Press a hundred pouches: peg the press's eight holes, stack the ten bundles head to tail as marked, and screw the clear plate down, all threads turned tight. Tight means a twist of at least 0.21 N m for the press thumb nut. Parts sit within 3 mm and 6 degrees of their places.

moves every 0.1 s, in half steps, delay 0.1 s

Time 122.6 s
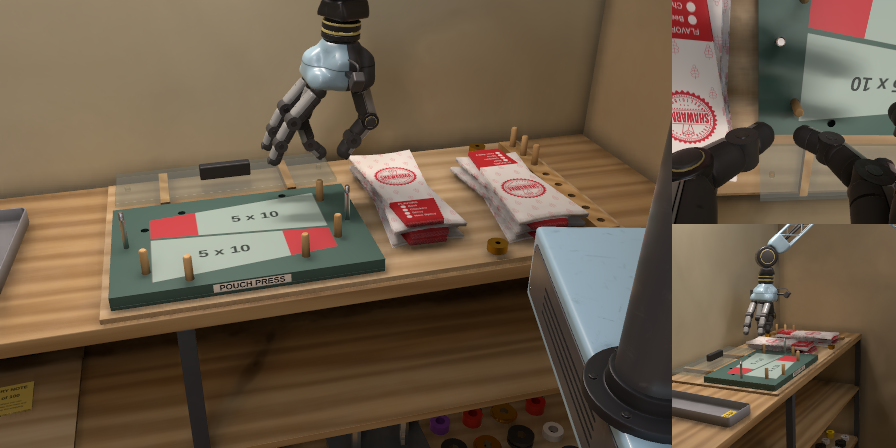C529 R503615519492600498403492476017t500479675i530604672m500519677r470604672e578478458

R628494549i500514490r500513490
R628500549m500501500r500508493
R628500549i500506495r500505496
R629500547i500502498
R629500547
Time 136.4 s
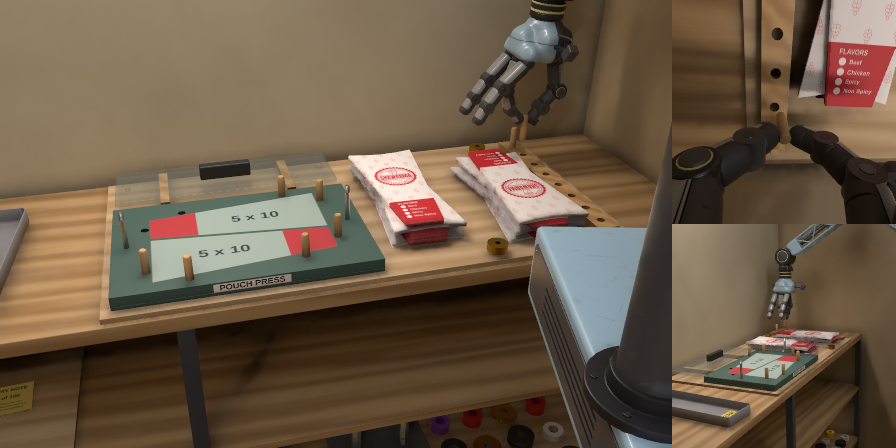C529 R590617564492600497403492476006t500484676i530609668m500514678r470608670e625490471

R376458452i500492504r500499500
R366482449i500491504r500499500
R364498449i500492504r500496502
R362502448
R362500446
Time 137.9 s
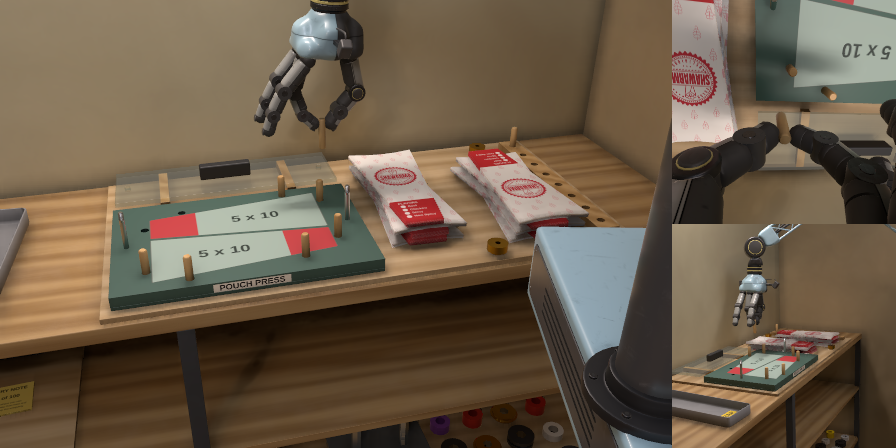C529 R493607527493600497403492476006t500484676i530594676m500514678r470597676e573482461

R364500447
R364498447
R366502447
R368510449
R378526452
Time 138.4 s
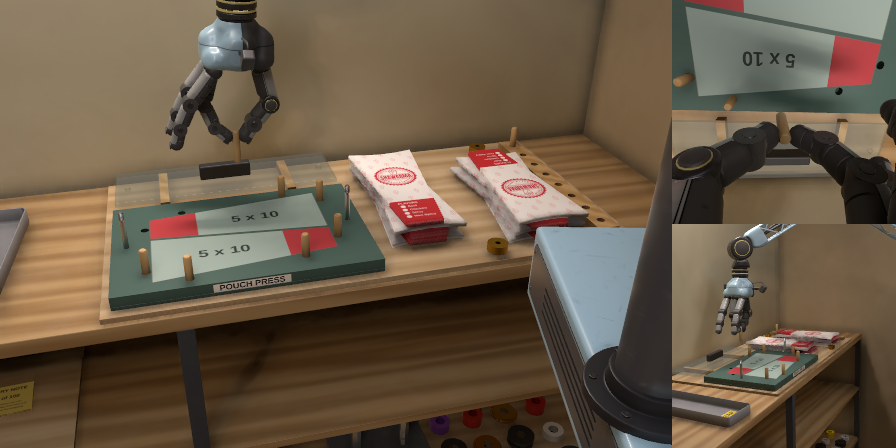C529 R459607514493600497403492476006t500484676i530594676m500514678r470597676e551491457

R407552464
R442572477
R477572490
R494554498
R502526500
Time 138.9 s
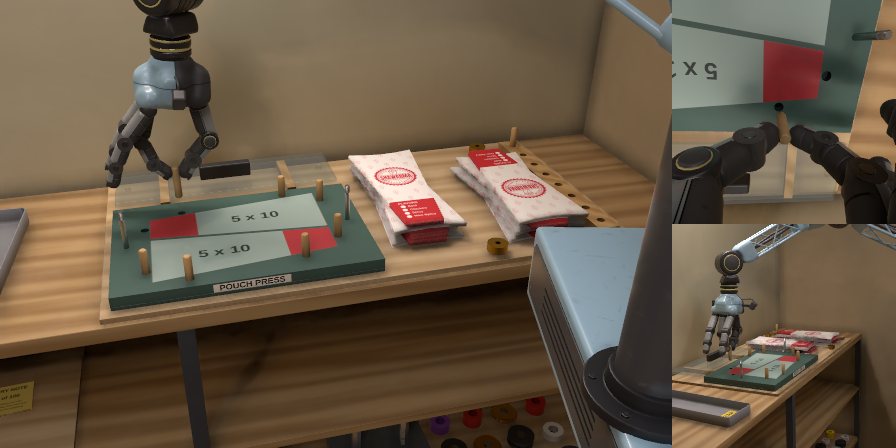C529 R438620506493600497403493476006t500484676i530594676m500514678r470597676e535505455

hold
R502500500
hold
hold
R502502502t500516493i500503499m500476489
R504506502t500521490i500502499m500468484
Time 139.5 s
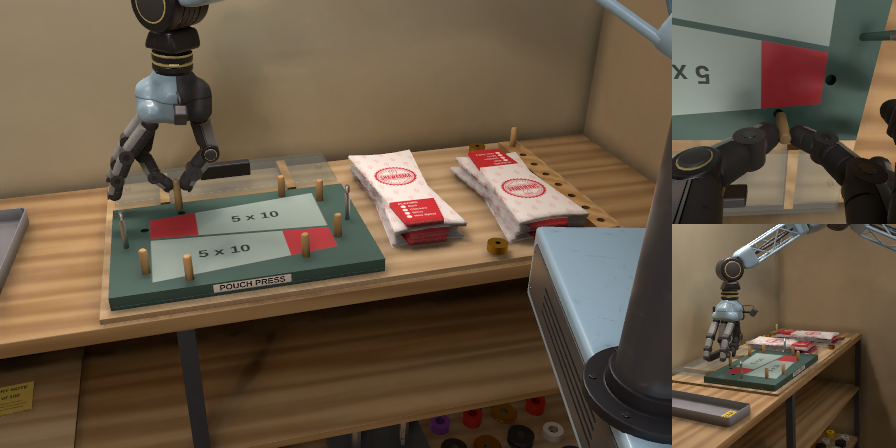C529 R438624506492600498403492476006t500484676i530594676m500514678r470597676e535506455

R504510502m500468483r500499500
R504510500t500522490i500499500m500468483
R502510500r500498500
R500512500
R500512500
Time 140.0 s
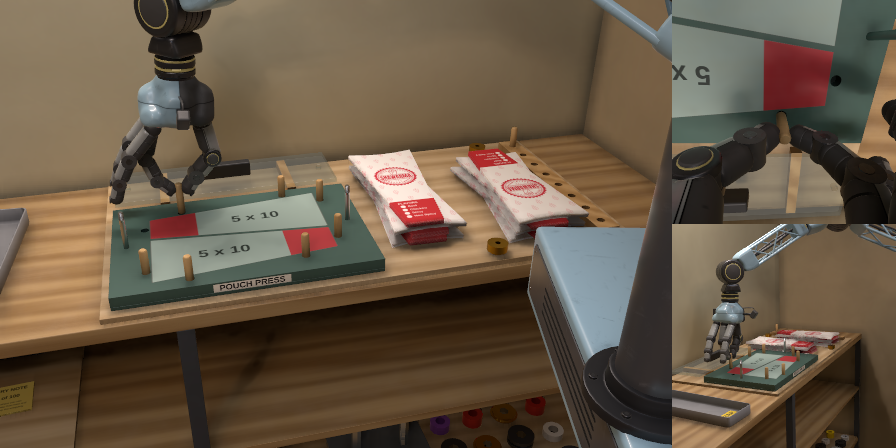C529 R439626506492600497403492476005t500485675i530595676m500513677r470596676e535507456

R500512500
R502514500
R502516500
R502518498
R502516498
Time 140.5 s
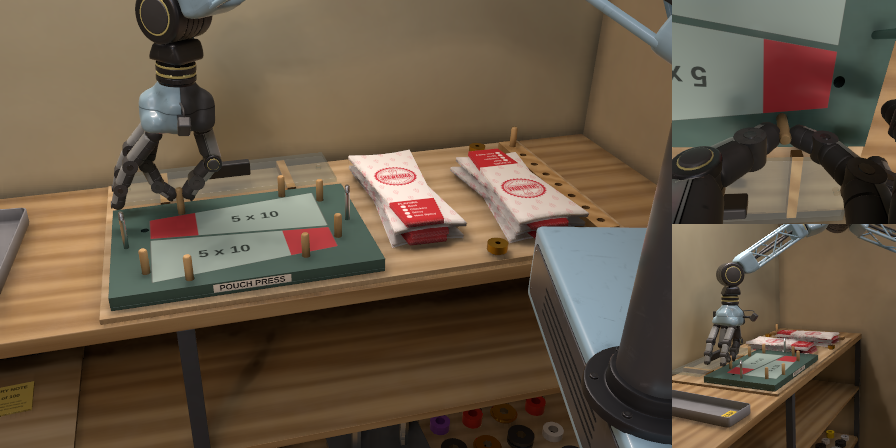C529 R439628507492600498403492476005t500485675i530595676m500514677r470595676e535508456

R502516498
R500516500
R500518500
hold
hold
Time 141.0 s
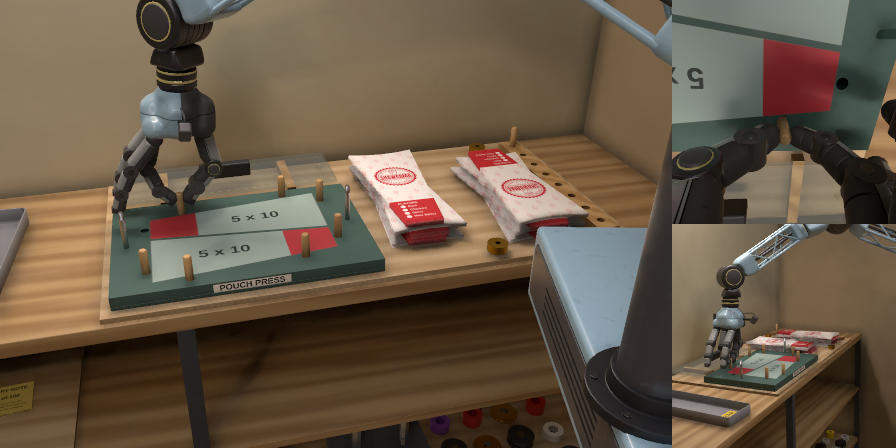C529 R439630507492600498403492476005t500485675i530595676m500514677r470595676e534509457

R502508500t500512495m500481492
R502502498t500501500m500498500
R502500500t500499500m500500501
R500500500m500500499
R500498500t500499500m500500499
R500494498t500499500
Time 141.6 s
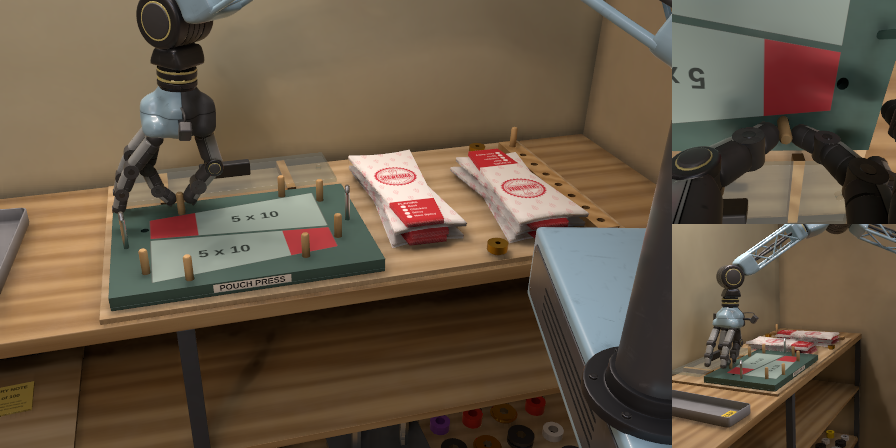C529 R439630507492600498403492476009t500484676i530595676m500516678r470595676e534509457

R502474498t500495500i500502499m500503500r500502499
R506452500t500493500i500514492m500505500r500514493
R521428510i500520489m500505500r500517491
R543420520t500497500i500518490m500503500r500521488
R577436536t500499500i500513491r500517488
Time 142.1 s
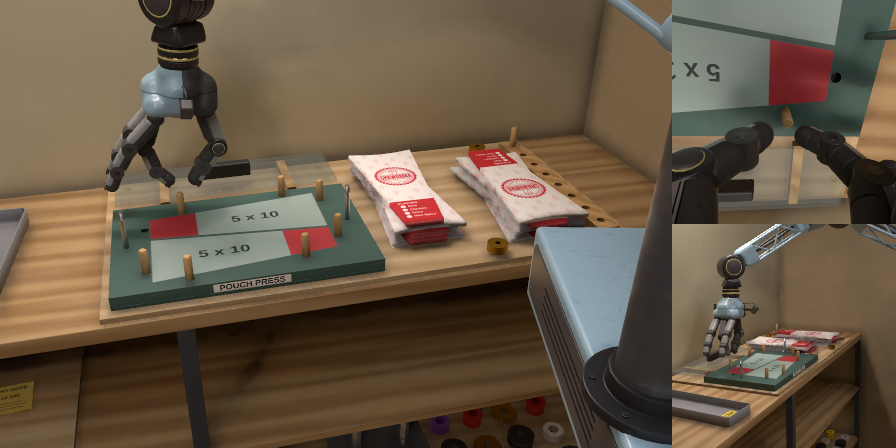C529 R442620507492600498403492476020t500477676i530610668m500521678r470608669e537504456

R606460549502500500500i500511491r500512490
R624484558i500509493
R625494561i500507495r500503497
R628500559r500506495
R628500559500500498500
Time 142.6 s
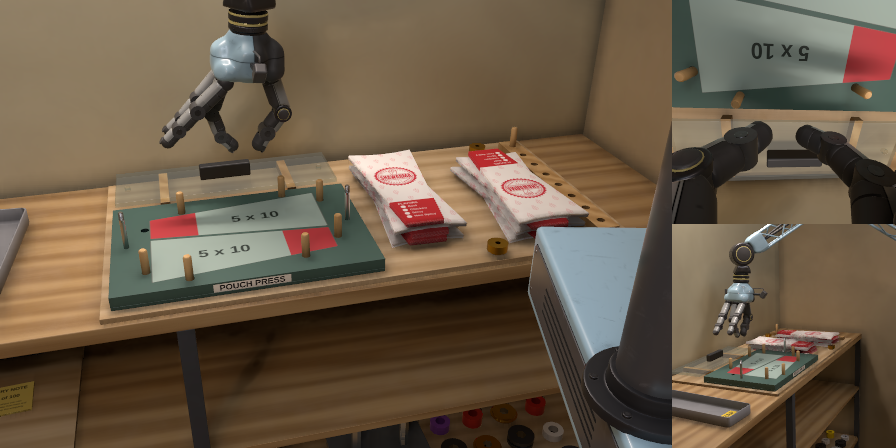C529 R469612520492600499403492476021t500477676i530625657m500521678r470618663e555491459

R628498559
R628500559502500500500i500501499e583484521
R627500561
R630500559i500502498r500501499
R628498559
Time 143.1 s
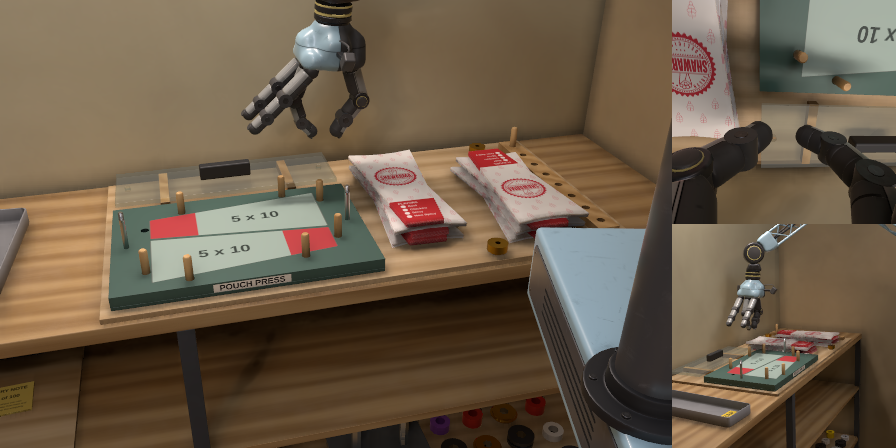C529 R501612535491600500403492476021t500477676i530623659m500521678r470624658e575486464

R626502559502500498500
R625500561
R628500559502500500500
R627498561
R628500559502502500500
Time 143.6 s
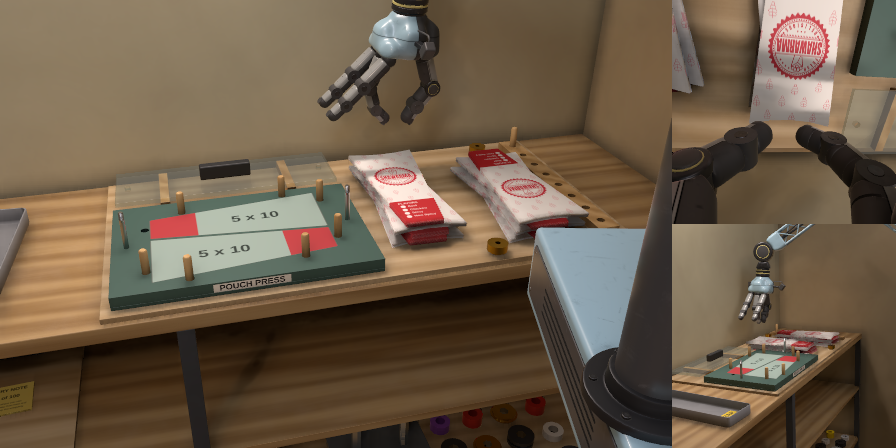C529 R532613550491600501403492475021t500477676i530623659m500521678r470623658e594485467

R626500559
R626500559
R628500559
R628500559502500500500
R626506557
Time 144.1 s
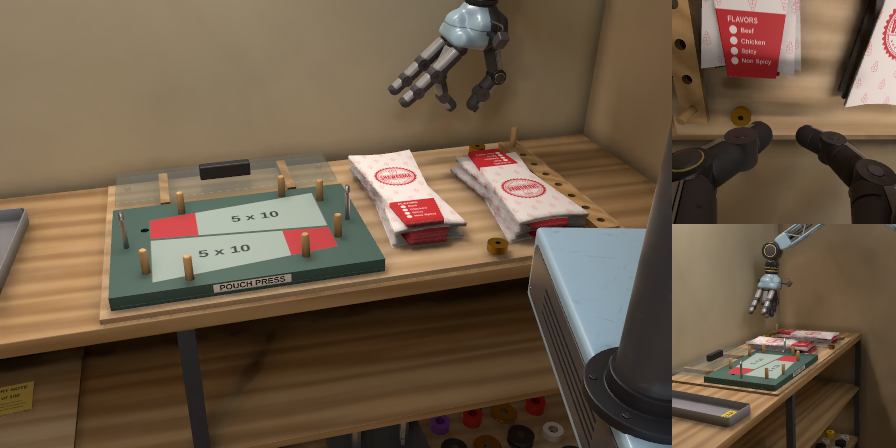C529 R564612564491600501403492476021t500477676i530623659m500521678r470623658e610488470

R622514554
R601532546
R573548536
R541552519
R519544510
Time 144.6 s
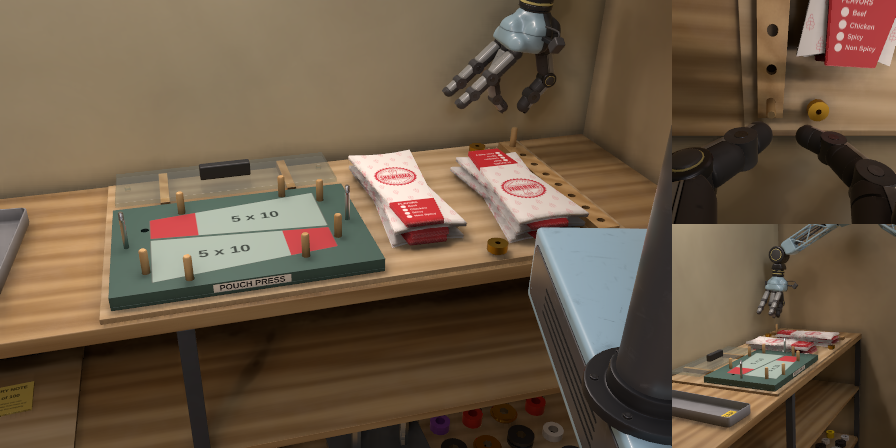C529 R588619576491600502403491476021t500477676i530623659m500521678r470623658e623497475

R504522502
R500508500
hold
hold
R500516498
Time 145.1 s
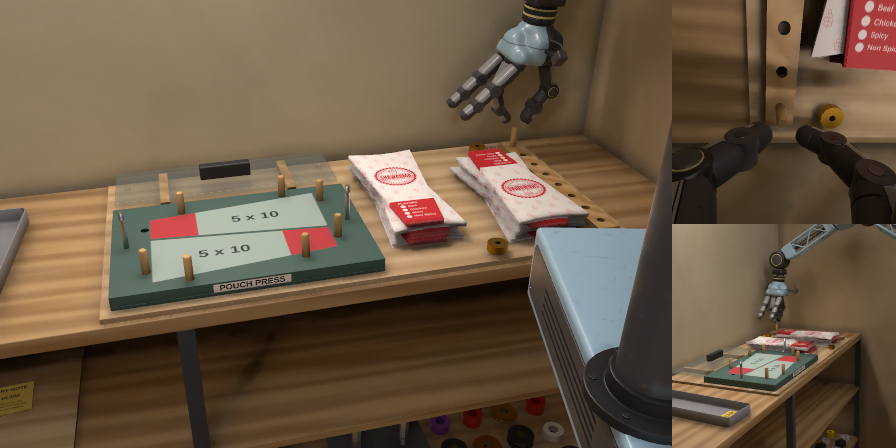C529 R590624576491600502403492476021t500477676i530623659m500521678r470623658e624501477

R500530498t500502500i500502498m500499500
R500538498t500501500m500498500
R500532500t500504499i500500499m500493498r500499500
R500520498t500502500i500502498m500498500r500501499
Rt500505500i500503497m500496500r500502498
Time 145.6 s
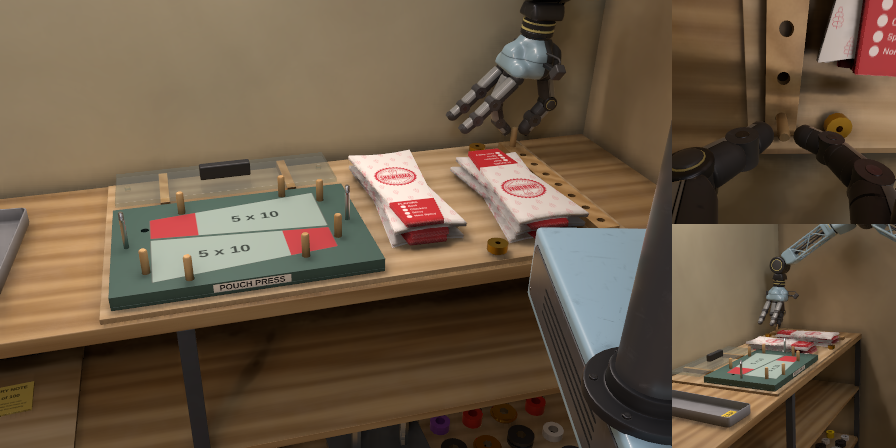C529 R590631576491600502403492476016t500479675i530621661m500518677r470621660e624504478

R500498500m500498501
Rt500504500m500496500
Rt500504500m500496500
Rt500501500m500499500
Rt500504498i500503498m500493497r500502498
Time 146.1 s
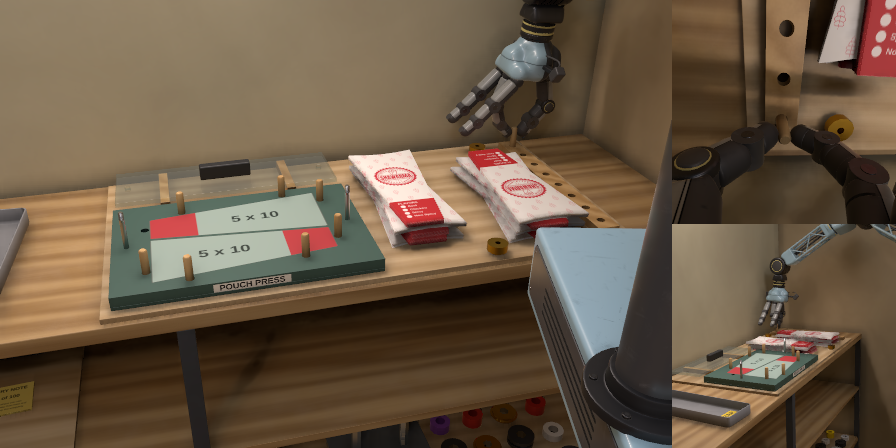C529 R590631576491600502403492476009t500483676i530620661m500515678r470621660e624504478

Rt500507497i500499501m500487495r500498502
Rt500510496i500494505m500484493r500494505
R500496500t500509496i500492506r500492507
R500478500t500510496i500491507r500491507
R498454498i500493505r500493505
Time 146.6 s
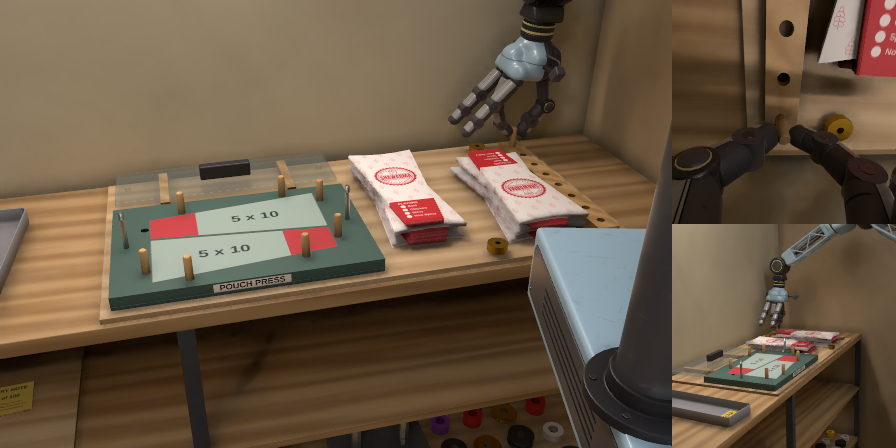C529 R590631576491600502403492476007t500484675i530615665m500514677r470615665e624504478

R492424495i500492505r500495503
R481408488
R450408474i500494503r500496502
R417422457i500494503r500494503
R390452443i500493504r500493504
